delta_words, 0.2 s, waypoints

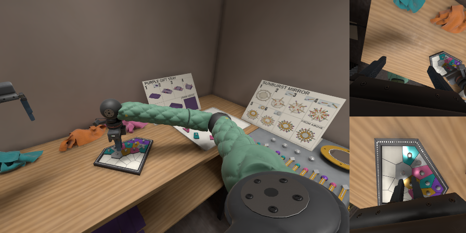R -270 497 574, 0 100 -1, -15 1 99, 20. L -530 257 403, 0 100 0, 67 0 74, 110. Base. Camera 552, 0 49 87, 100 -1 0

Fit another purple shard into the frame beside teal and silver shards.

R right 37 up 9 away 30 cw 5 L right 0 B500500500
